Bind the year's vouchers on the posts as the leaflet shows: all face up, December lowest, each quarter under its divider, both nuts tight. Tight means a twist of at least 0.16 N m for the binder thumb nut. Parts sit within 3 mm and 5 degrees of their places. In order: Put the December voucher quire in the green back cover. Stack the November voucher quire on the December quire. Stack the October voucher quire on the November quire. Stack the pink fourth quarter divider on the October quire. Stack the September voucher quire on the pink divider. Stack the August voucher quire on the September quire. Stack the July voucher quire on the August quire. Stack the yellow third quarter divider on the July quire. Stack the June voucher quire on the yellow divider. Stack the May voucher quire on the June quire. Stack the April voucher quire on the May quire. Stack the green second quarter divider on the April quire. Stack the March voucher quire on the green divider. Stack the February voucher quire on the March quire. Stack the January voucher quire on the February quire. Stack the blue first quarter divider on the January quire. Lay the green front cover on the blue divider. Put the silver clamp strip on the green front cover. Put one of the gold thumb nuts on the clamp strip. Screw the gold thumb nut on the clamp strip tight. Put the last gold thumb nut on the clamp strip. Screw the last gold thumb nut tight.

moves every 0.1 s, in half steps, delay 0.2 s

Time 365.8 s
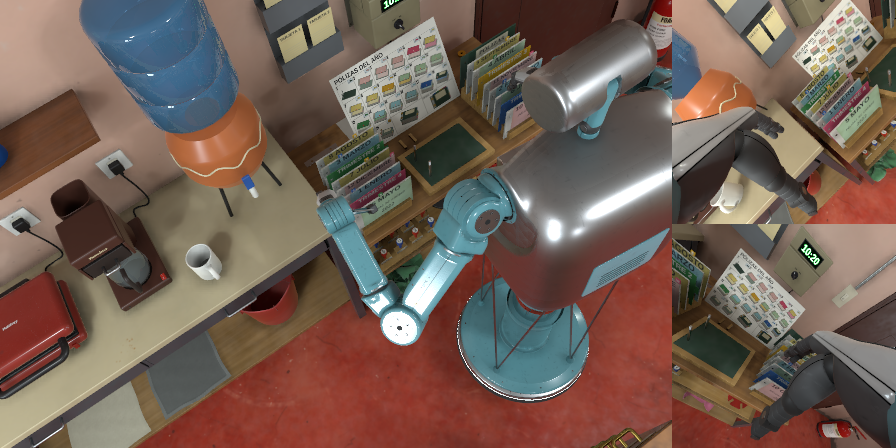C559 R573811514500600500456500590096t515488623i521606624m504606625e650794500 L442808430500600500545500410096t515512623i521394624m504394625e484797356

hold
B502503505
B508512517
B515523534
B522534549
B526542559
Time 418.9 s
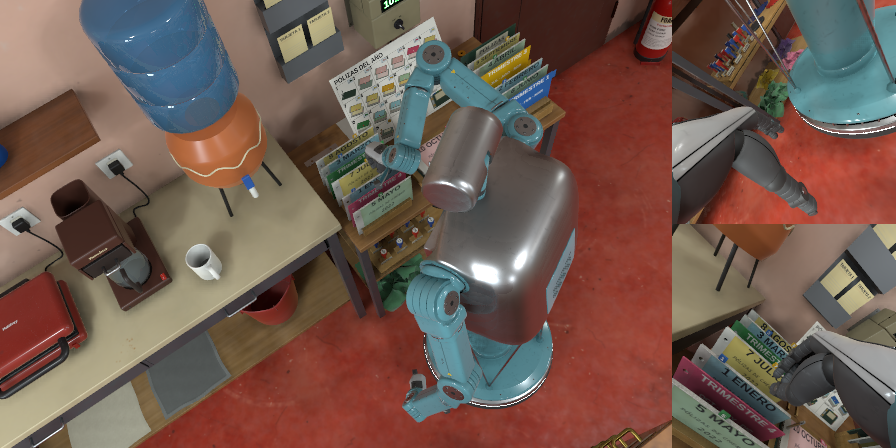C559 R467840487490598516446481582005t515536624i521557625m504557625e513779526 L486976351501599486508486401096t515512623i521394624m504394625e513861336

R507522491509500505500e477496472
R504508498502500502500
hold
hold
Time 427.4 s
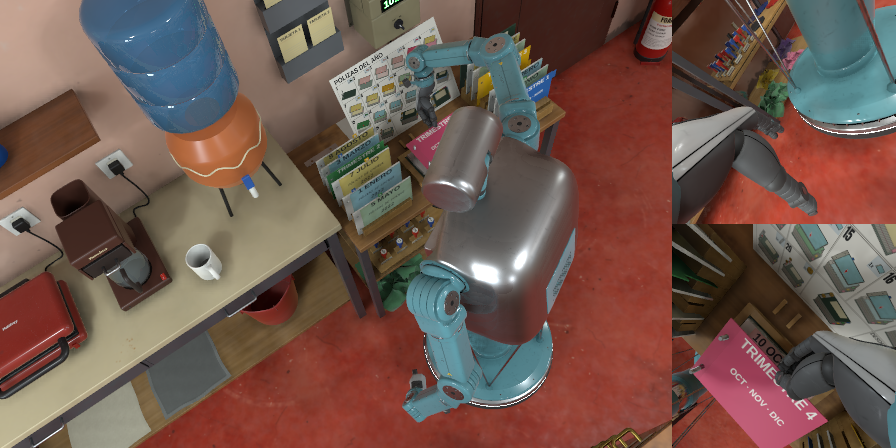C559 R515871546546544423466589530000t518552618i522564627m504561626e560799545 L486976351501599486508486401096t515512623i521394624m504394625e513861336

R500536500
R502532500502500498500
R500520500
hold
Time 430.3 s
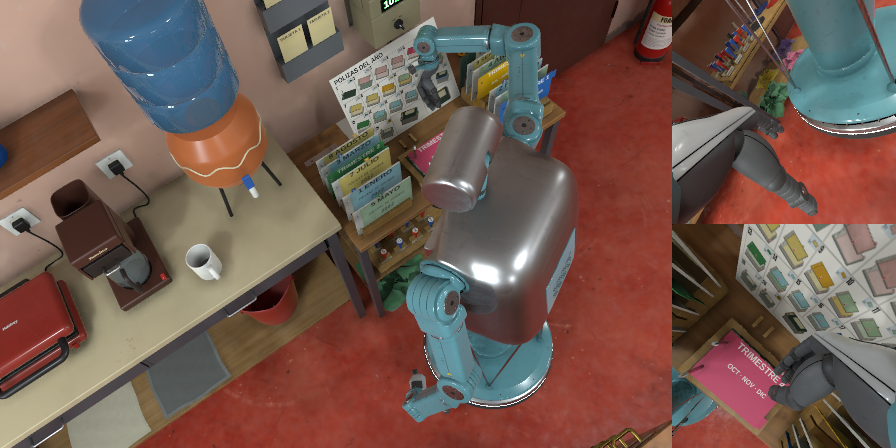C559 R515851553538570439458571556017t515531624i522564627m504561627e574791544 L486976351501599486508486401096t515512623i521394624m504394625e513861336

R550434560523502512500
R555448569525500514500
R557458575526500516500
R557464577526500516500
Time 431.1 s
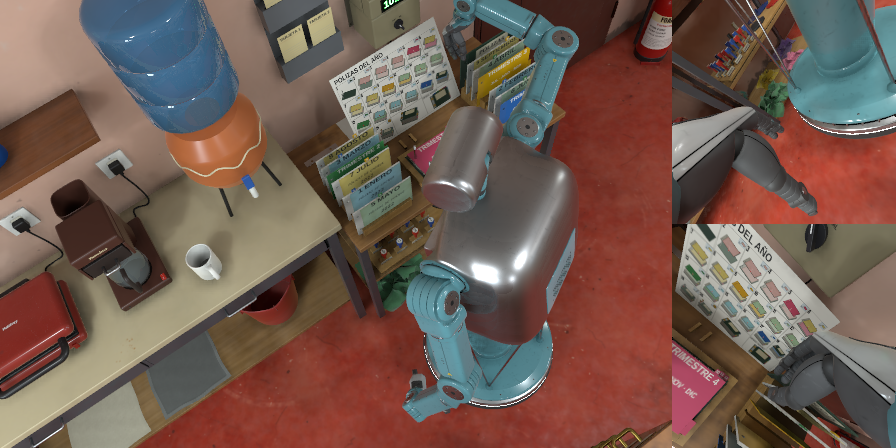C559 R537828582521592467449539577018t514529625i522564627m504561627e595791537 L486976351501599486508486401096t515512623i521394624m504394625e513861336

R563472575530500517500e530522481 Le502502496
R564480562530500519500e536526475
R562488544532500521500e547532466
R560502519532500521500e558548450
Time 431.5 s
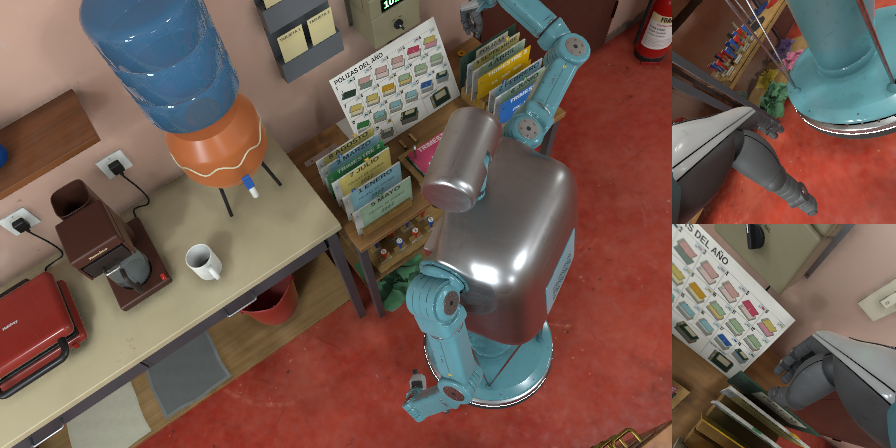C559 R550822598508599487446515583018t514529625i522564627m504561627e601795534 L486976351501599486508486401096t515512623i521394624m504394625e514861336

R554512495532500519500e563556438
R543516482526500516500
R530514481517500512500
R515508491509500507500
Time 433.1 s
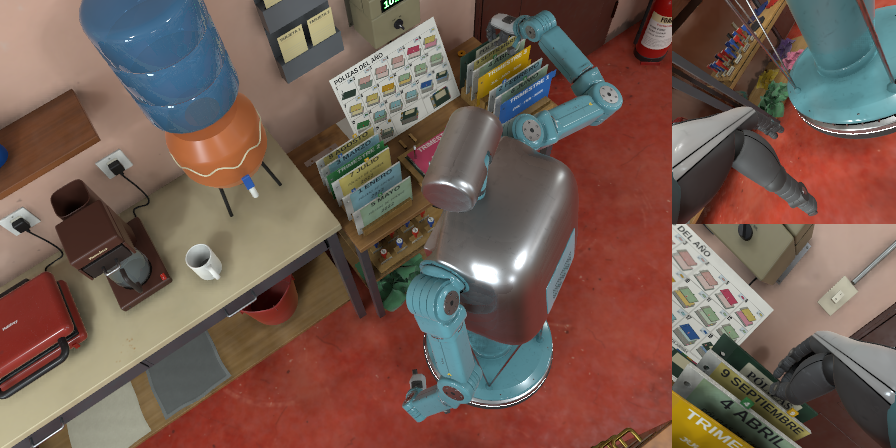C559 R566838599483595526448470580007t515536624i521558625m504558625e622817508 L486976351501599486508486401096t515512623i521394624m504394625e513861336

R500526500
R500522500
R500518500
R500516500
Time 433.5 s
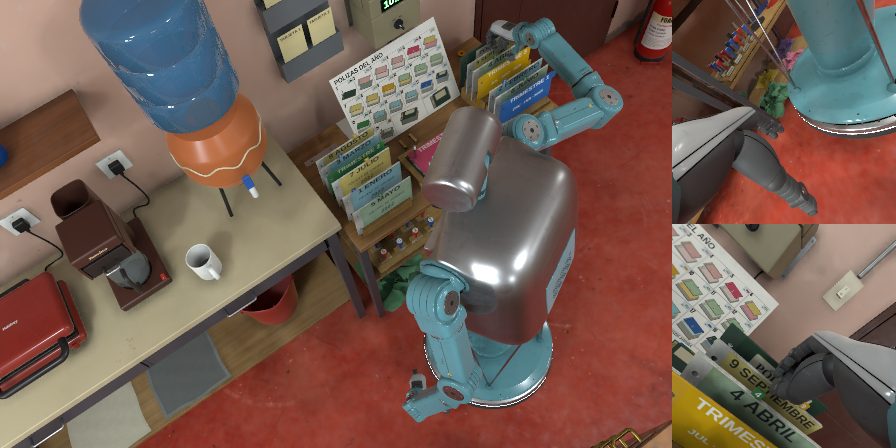C559 R565843599483595526448469580007t515536625i521558625m504558625e622819507 L486976351501599486508486401096t515512623i521394624m504394625e513861336

R502514500m500500501
R502512498
R504512496
R502508496
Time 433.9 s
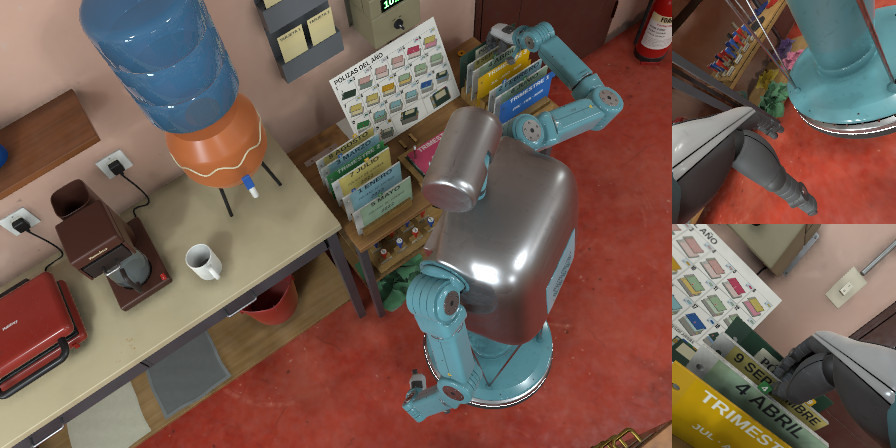C559 R566846599483595526448469580007t515536625i521558625m504558625e622819506 L486976351501599486508486401096t515512623i521394624m504394625e513861336

hold
hold
hold
Rt504521492
Rt504522491
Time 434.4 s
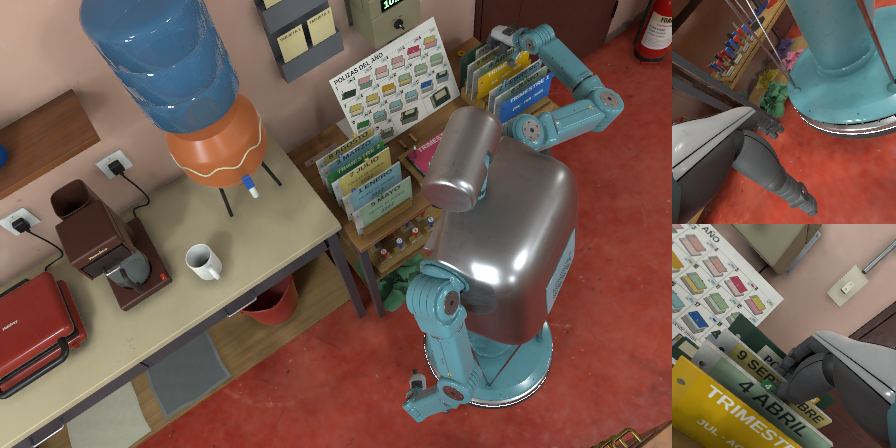C559 R566848598483595526448469580007t515536624i521558625m504558626e622820505 L486976351501599486508486401096t515512623i521394624m504394625e513861336

Rt503517493
Rt502509496i499495499m500496498
Rm500494497
Rt501507497
Ri500495498
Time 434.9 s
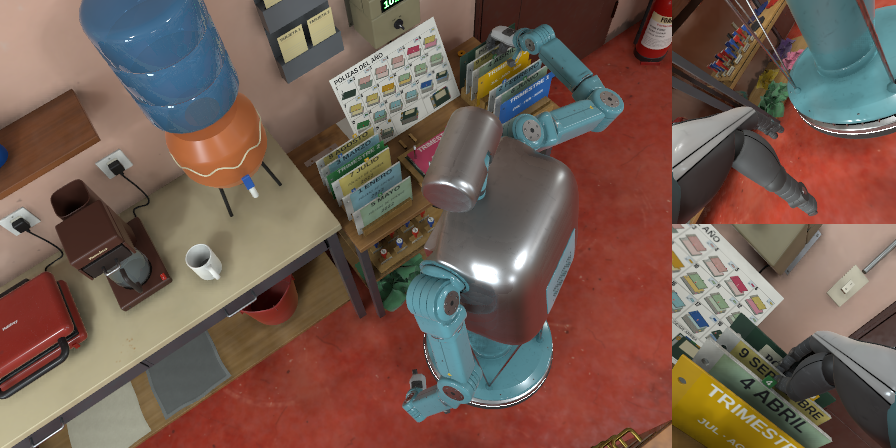C559 R566848598483595526448469580000t517546621i521561626m504561626e622820505 L486976351501599486508486401096t515512623i521394624m504394625e513861336

Rm501495498
hold
hold
Rt504520489
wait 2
Ri500493498
Rt503516491m500493497
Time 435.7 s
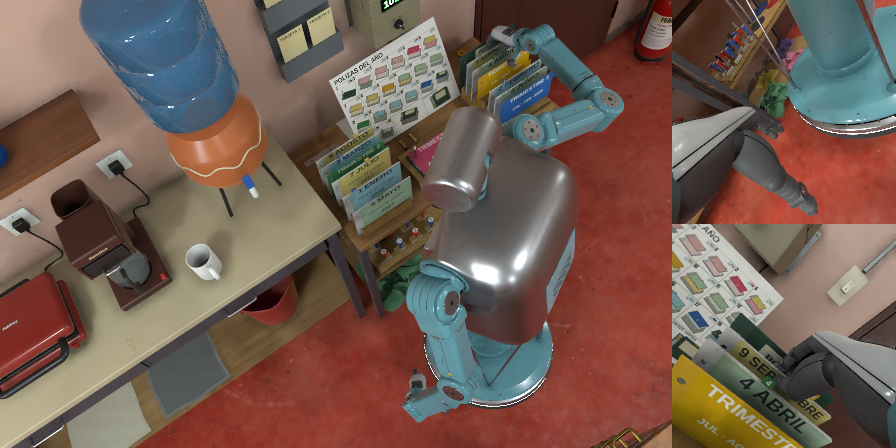C559 R566848598483595526448469580000t518548620i521562626m504561627e622820505 L486976351501599486508486401096t515512623i521394624m504394625e513861336

Rm500494497
Ri499493498
hold
hold
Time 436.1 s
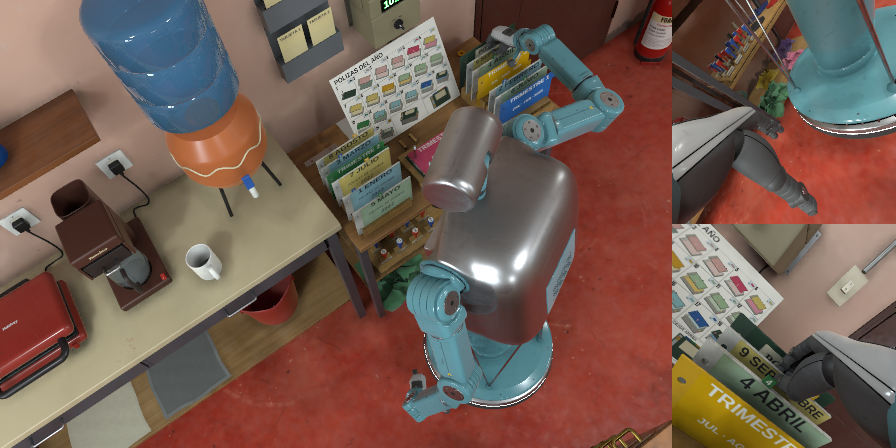C559 R566848598483595526448469580000t518548620i522562626m504562627e622820505 L486976351501599486508486401096t515512623i521394624m504394625e513861336

hold
R502486496e498504500
R505470491
R505452491
R502438498498500498500
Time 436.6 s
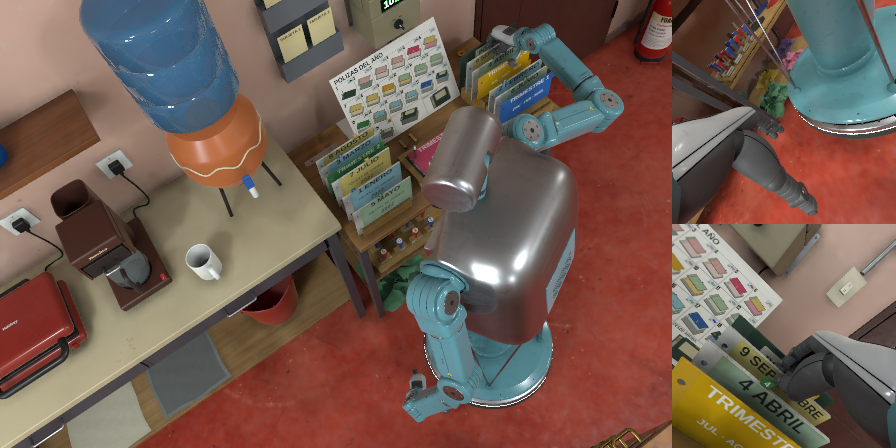C559 R566846597483595526448469579000t518549620i521562626m504562627e622820505 L486976351501599486508486401096t515512623i521394624m504394625e513861336

R491426511491500495500
R482424524483500488500e476446564
R473426533474500482500m500495498e456438584
R469432537470500481500t502513493
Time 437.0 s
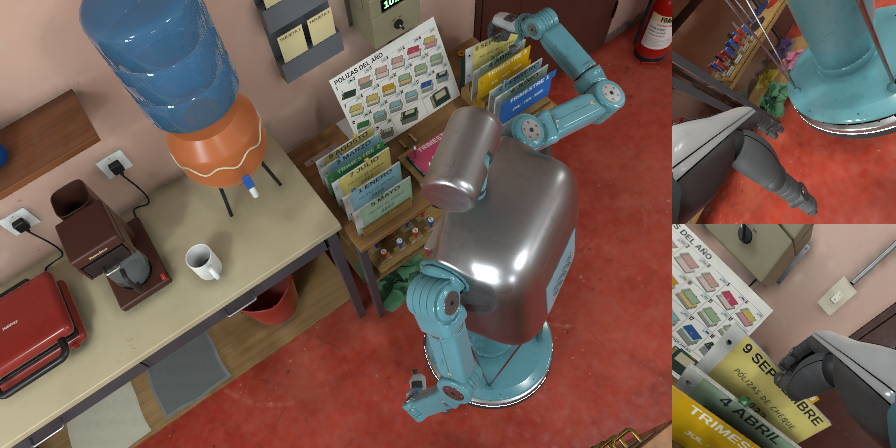C559 R566833598486596522447474580000t518550619i521563627m504562626e622815508 L486976351501599486508486401096t515512623i521394624m504394625e513861336

R465436539470500479500
R463438538470500479500
R462446526470502479500
R461460508470502477500
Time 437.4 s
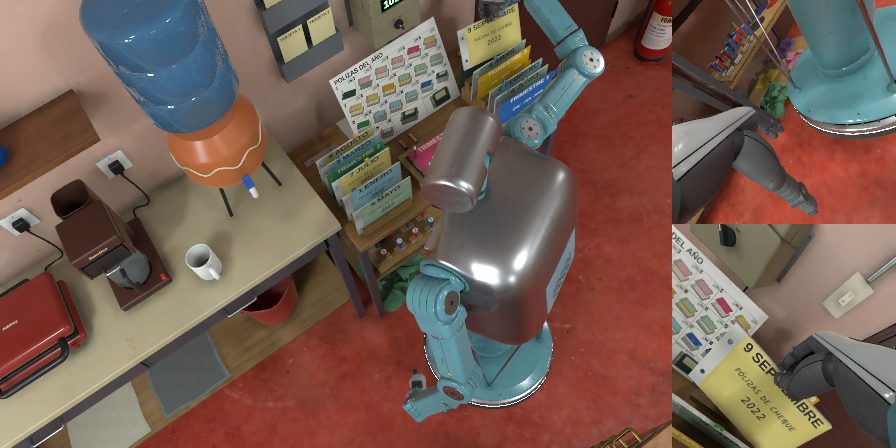C559 R560819605499600500444499583000t519550619i521564627m504562626e610800527 L486976351501599486508486401096t515512623i521394624m504394625e513861336

R456478482470500477500
R452496458470500479500
R452514438470500481500
R451526422472500480500
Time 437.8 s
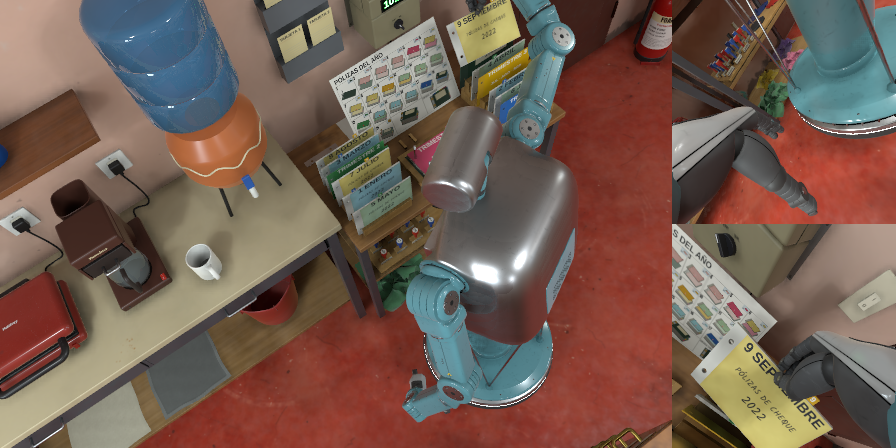C559 R551811604515596477447527580000t519550619i521564627m504562626e591788539 L486976351501599486508486401096t515512623i521394624m504394625e513861336

R452530416474500480500
R452532416472500482500
R452532416472500482500
R452534416472500482500
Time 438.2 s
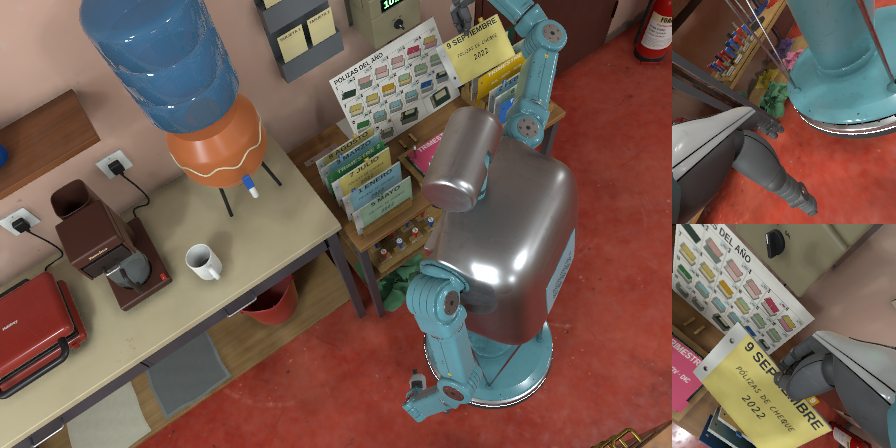C559 R542816587528587459452550573000t519550619i521564627m504562626e587787541 L486976351501599486508486401096t515512623i521394624m504394625e513861336

R450534414472500482500e477496508
R450534414472502484500e473496509
R450540418472500484500e467498509
R451550424471498487500
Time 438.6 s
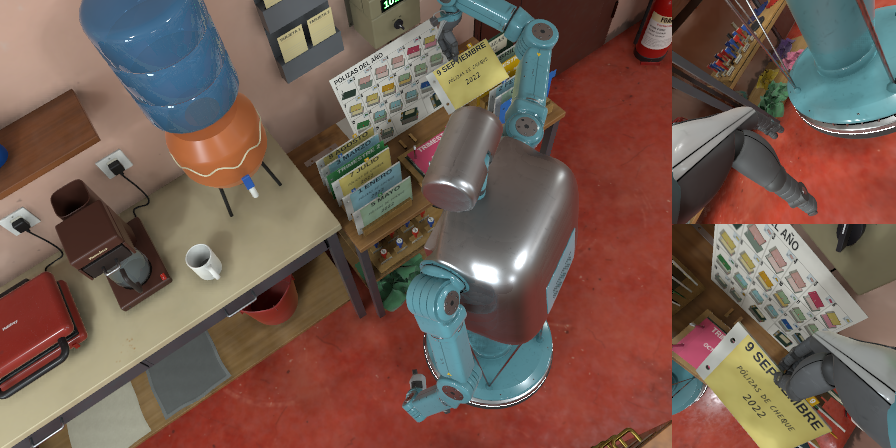C559 R532823568539572443460569561000t519550619i521564627m504562626e582787542 L486976351501599486508486401096t515512623i521394624m504394625e513861336

R450562436469498491500
R451574446469496493500
R454584456470494497500
R456588462470494499500
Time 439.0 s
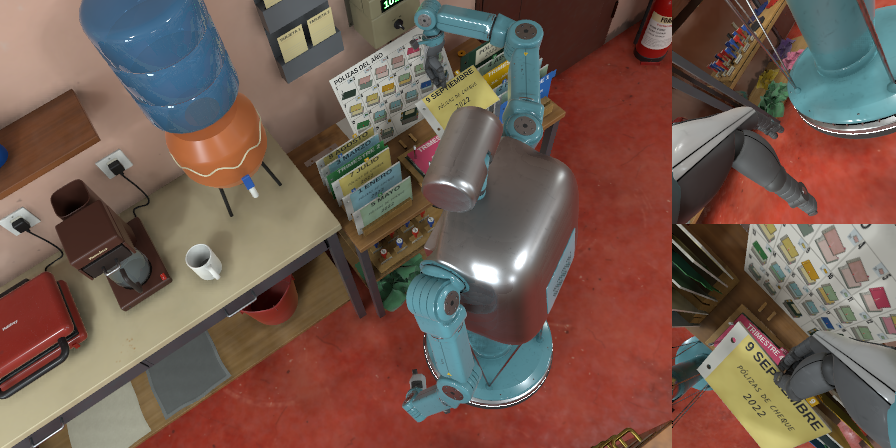C559 R521834552546555430467584544000t519550619i521564627m504562626e574788544 L486976351501599486508486401096t515512623i521394624m504394625e513861336

R465584471476496500500
R476574480484496499500e458524500
R489554491
R496534498
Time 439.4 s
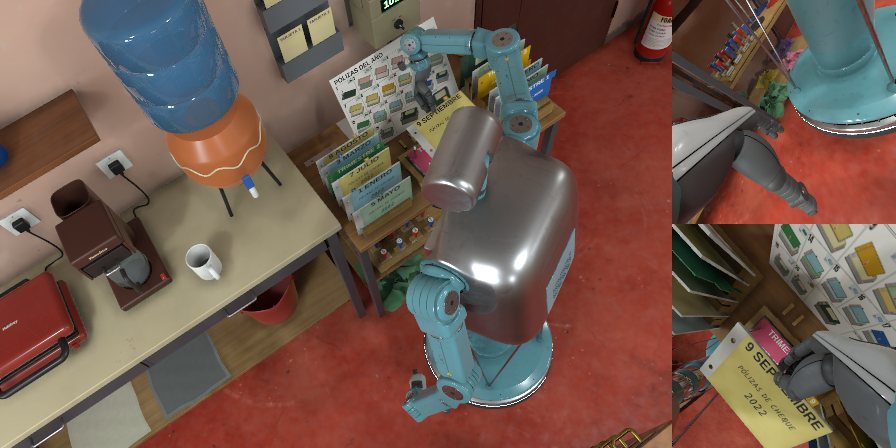C559 R513851545550539423467591525000t519550619i521564627m504562626e562795545 L486976351501599486508486401096t515512623i521394624m504394625e513861336

R500518500
R500506500
hold
hold
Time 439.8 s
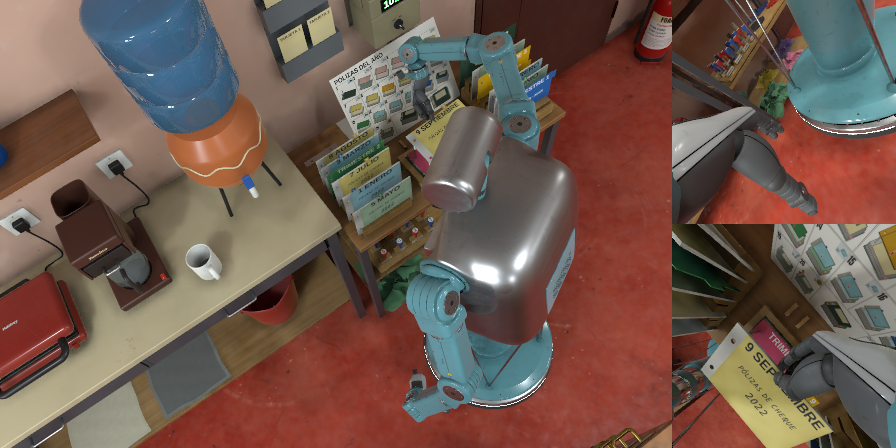C559 R512858544551538423466591523000t519550619i521564627m504562626e558797545 L486976351501599486508486401096t515512623i521394624m504394625e513861336

hold
R500504500498500500500
R500510500496502500500
R500518502496502500500
R500522502496502500500
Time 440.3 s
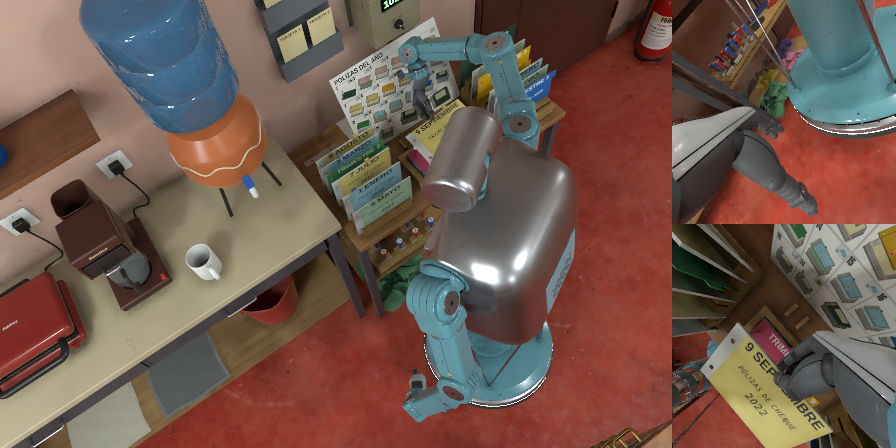C559 R512858544550538423466591523000t519550619i521564627m504562626e558797545 L486976351501599486508486401096t515512623i521394624m504394625e513861336

R502522502496502500500
R500520502
R500518500
R500518500
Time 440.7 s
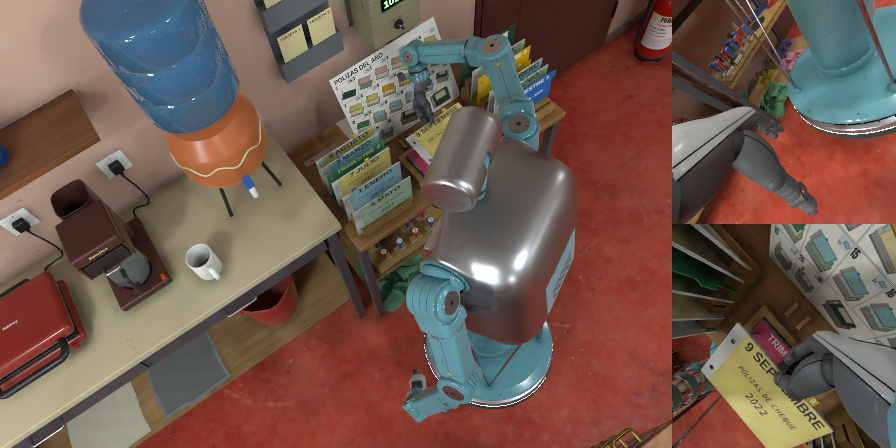C559 R512862544549536421466592521000t519550619i521564627m504562626e557800545 L486976351501599486508486401096t515512623i521394624m504394625e513861336

R500520500
R500518500
R500514500
R500510500
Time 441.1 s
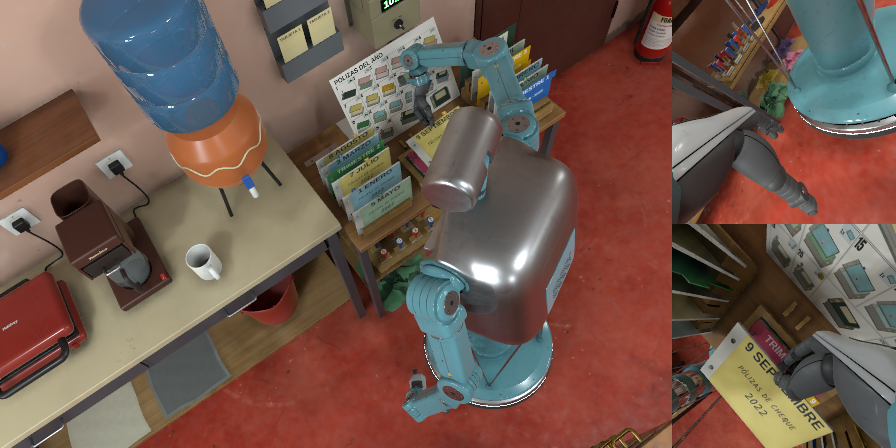C559 R512867544549536420466592521000t519550619i521564627m504562626e556802545 L486976351501599486508486401096t515512623i521394624m504394625e513861336

R500506500
hold
hold
hold
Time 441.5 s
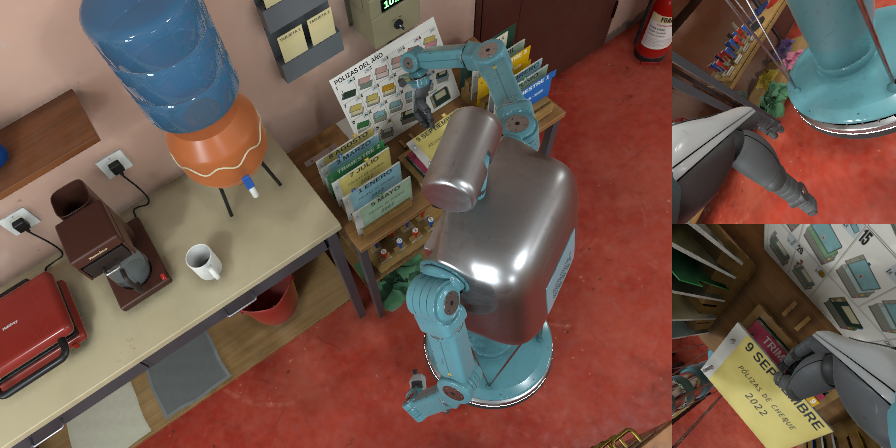C559 R512869544549536420466592521000t519550619i521564627m504562626e555803544 L486976351501599486508486401096t515512623i521394624m504394625e513861336

R500512500
R500526500
R500532498
R500532498
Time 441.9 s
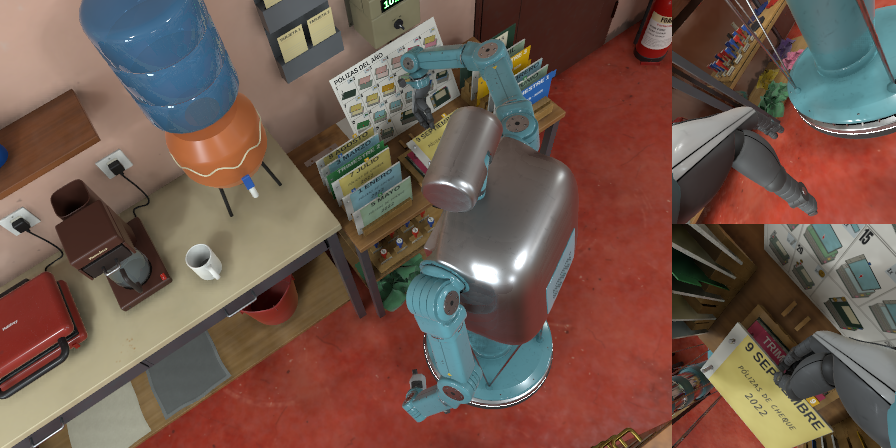C559 R512870544549536421466592521000t519550619i521564627m504562626e555803544 L486976351501599486508486401096t515512623i521394624m504394625e513861336

R500532500
R500530500500502498500
R500518500
R500506500500500500500
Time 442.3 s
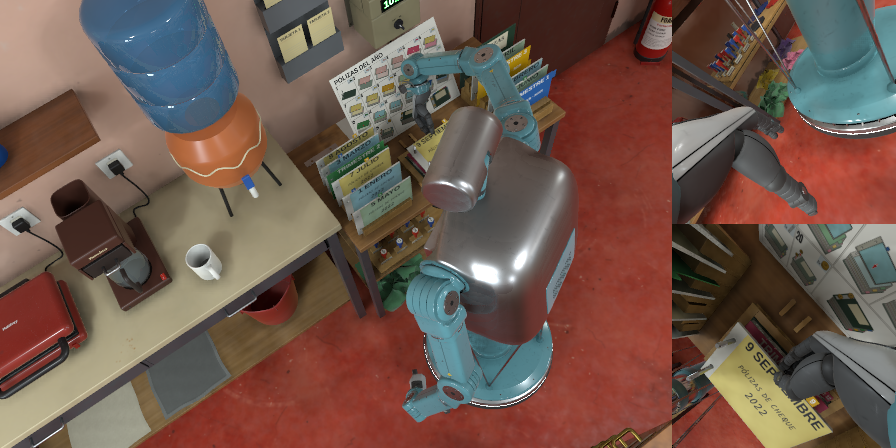C559 R512877544549536420466592521000t519550619i521564627m504562626e552807544 L486976351501599486508486401096t515512623i521394624m504394625e513861336

R500500500
hold
Rt499492502i500499500m500499500
Rt500490501i500499500m500499500
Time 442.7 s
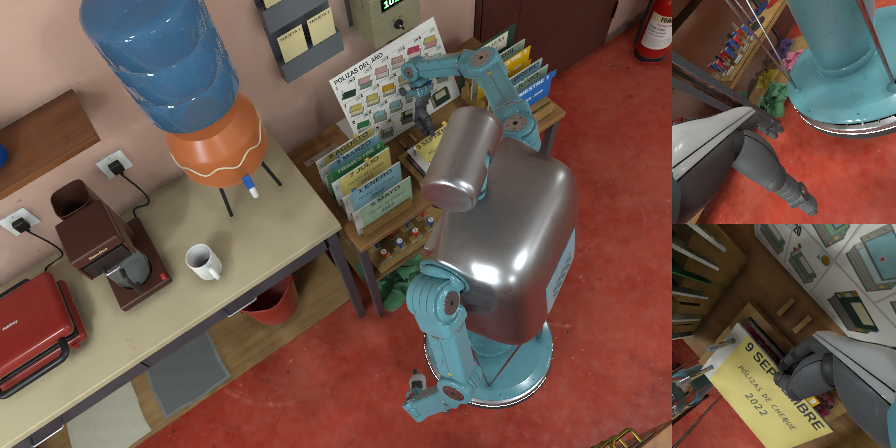C559 R512879544549536420467592521000t519550619i521564627m504562626e551808543 L486976351501599486508486401096t515512623i521394624m504394625e513861336

Rt500490501i500499500m500499500
Rt499490501i500500499m500500499
Rt498491502i500500499m500500499
Rt499495501i500500501m500501500
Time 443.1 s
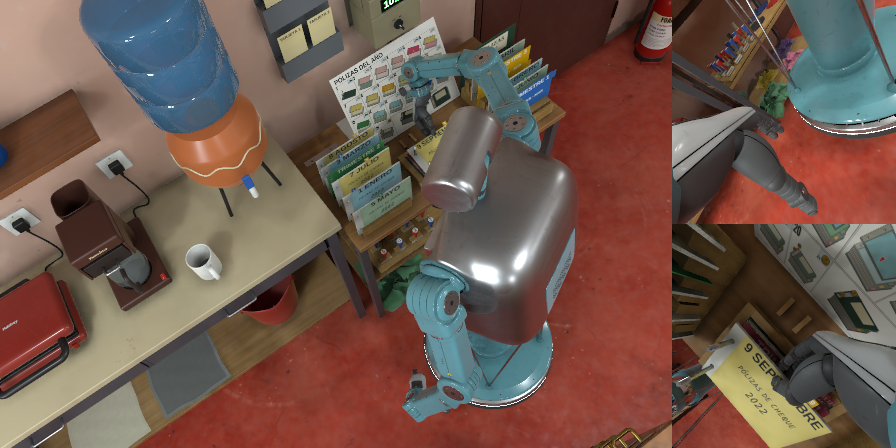C559 R512879544549536420467592521006t519542620i521564627m504561626e552808543 L486976351501599486508486401096t515512623i521394624m504394625e513861336

Ri500500501m500500501
Ri500499500m500499500
hold
hold
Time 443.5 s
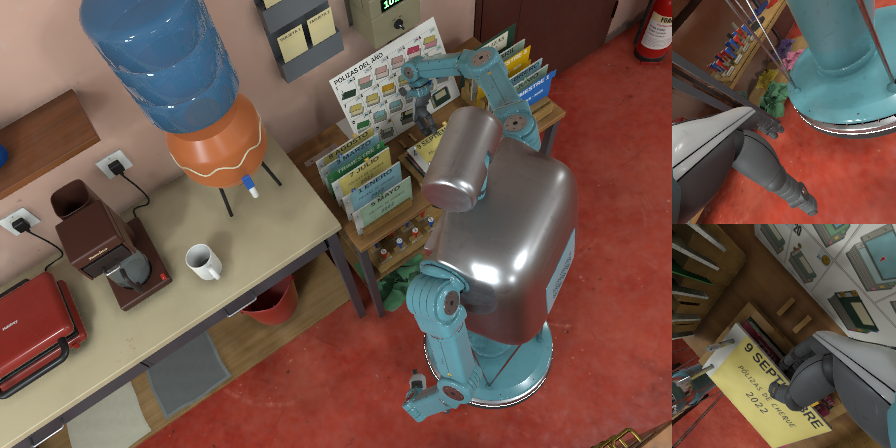C559 R512879544549535420467592521015t518534622i521566627m504563626e552808543 L486976351501599486508486401096t515512623i521394624m504394625e513861336

hold
R496500504502500502500
R493500509504500504500
R491500513509500505500
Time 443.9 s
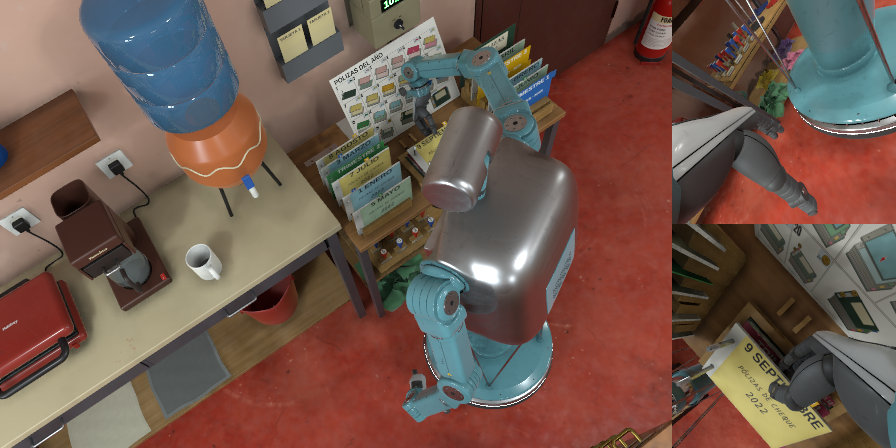C559 R512879544549536420467592521014t518534622i521565627m504562626e551808543 L486976351501599486508486401096t515512623i521394624m504394625e513861336

R490496517511500507500
R490470517517500512500
R489440515523500514500e549450512
R486414503525502512500t499498501e555440509
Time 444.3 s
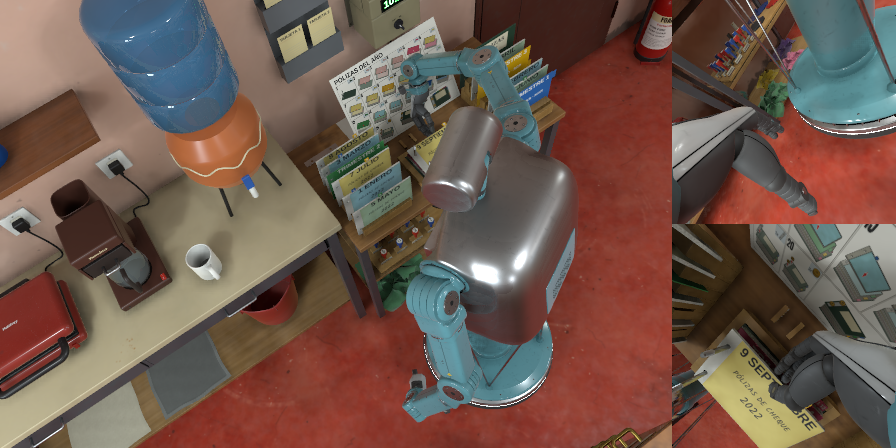C559 R510879547547543423463589527014t518534622i521565627m504562626e552807543 L486976351501599486508486401096t515512623i521394624m504394625e513861336

R481402490525504508500t498497502
R478398482524506504500t498496502
R474400478524508500500
R462404475526508502500
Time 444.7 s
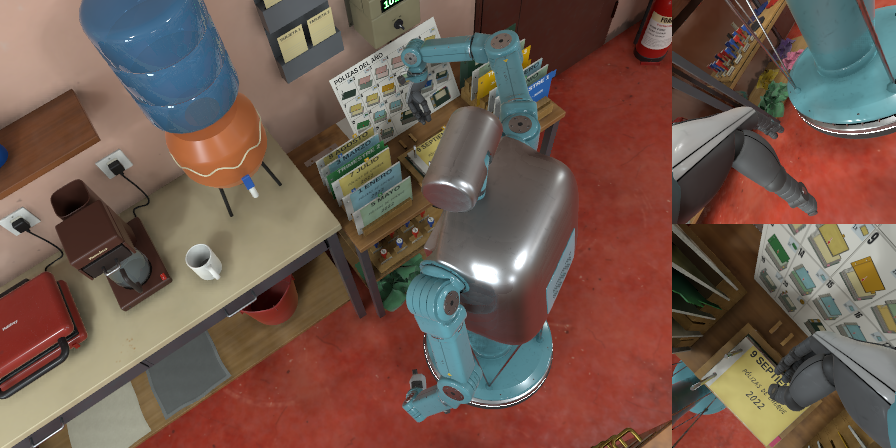C559 R506861548542560432457579544016t517532623i521564627m504561626e562796545 L486976351501599486508486401096t515512623i521394624m504394625e513861336

R449412473527506506500t500499501
R435424472527504508500
R423436473527504512500e449462497
R411450474525502514500
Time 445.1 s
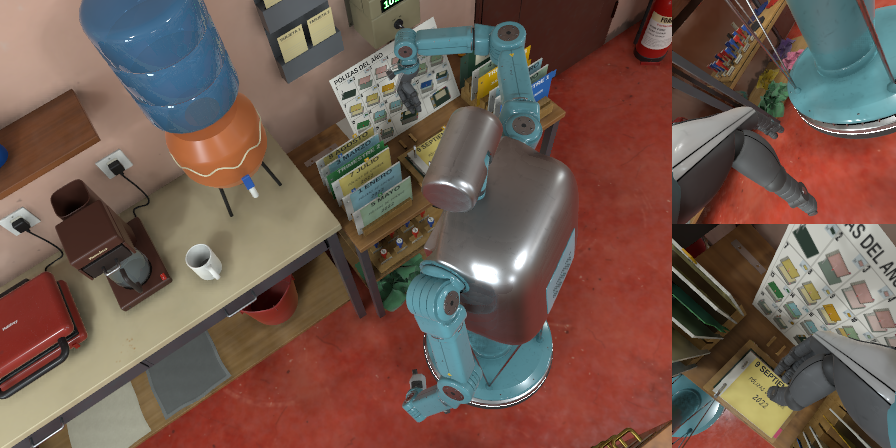C559 R497842543536574443457567561019t516529624i521564627m504561626e564789545 L486976351501599486508486401096t515512623i521394624m504394625e513861336

R407460474526500516500
R405466477526500518500
R405466477526500518500
R405468475526500518500
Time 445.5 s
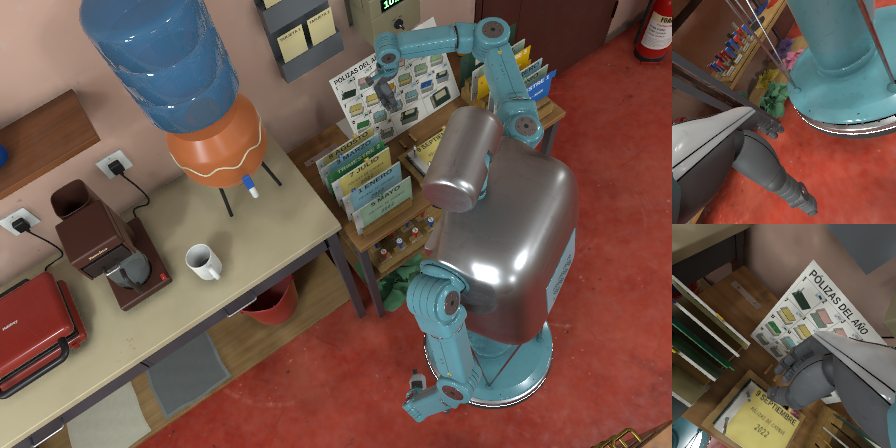C559 R478832538528587459452549573019t516529625i521564627m504561626e552782544 L486976351501599486508486401096t515512623i521394624m504394625e513861336

R405468475526500518500
R405470475528500520500
R407472470528500522500e433474466
R418478463530500521500
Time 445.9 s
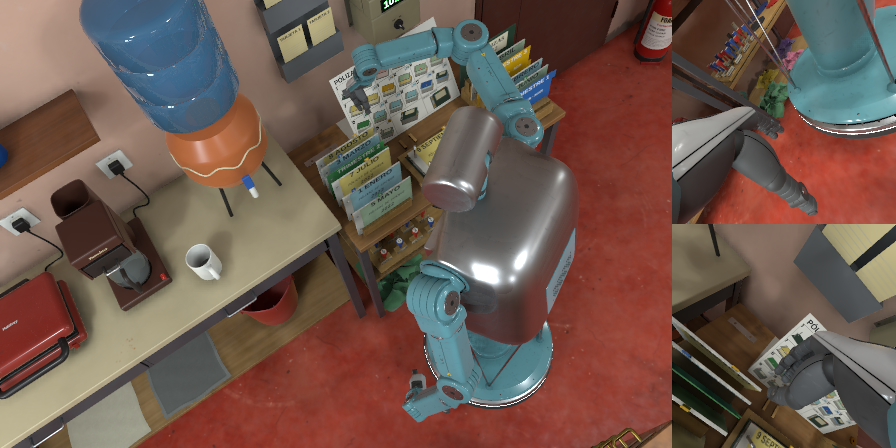C559 R457825534516596477447528580019t516529625i521564627m504561626e537778540 L486976351501599486508486401096t515512623i521394624m504394625e513861336

R434486460532500521500
R461500451532500521500
R483512447530500521500
R498516454526500518500
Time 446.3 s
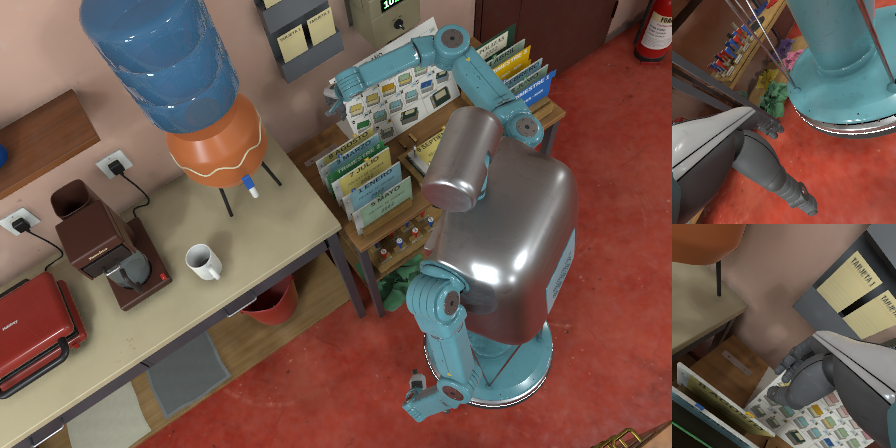C559 R441821527501600499445502584019t516529625i521564627m504561626e524774533 L486976351501599486508486401096t515512623i521394624m504394625e513861336

R503516466517500512500
R504510482509500507500
R503504494
hold
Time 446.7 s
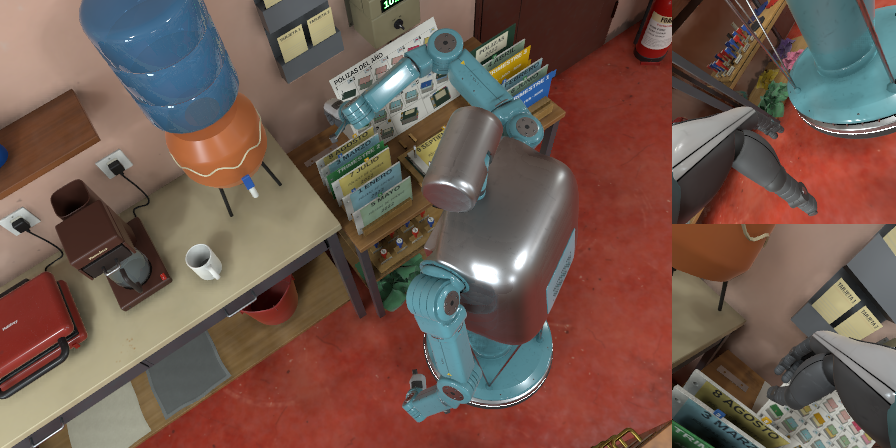C559 R439824518490598515446482582019t516529625i521564627m504561626e520774530 L486976351501599486508486401096t515512623i521394624m504394625e513861336

R500500500
R500502500t499504500i500493499m500496500
R502518496504500502500t499506500
R503534494509500505500t499506500e494508499
R503542494511498505500t500504499i499496499m500498499
